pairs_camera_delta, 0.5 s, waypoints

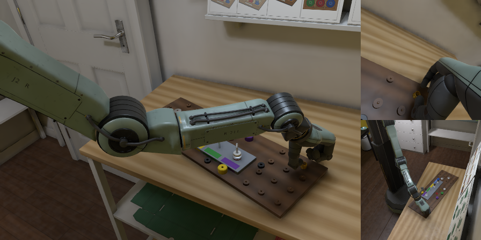R 345 117 885, 11 81 57, 87 -36 34, 12, tips 22 34 128, 23 78 131, 8 52 90, -13 49 80. Base. Camera 1473, -12 -82 -57

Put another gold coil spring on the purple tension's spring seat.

position x=+3 y=+18 z=+15 rotation rx=-0.4 ry=+0.3 rz=-0.1 grip=-1 thumb thumb_x=+0 thumb_y=+0 thumb_z=+0 middle middle_x=+0 middle_y=+0 middle_z=+0 ring ring_x=-1 ring_y=-1 ring_z=+0
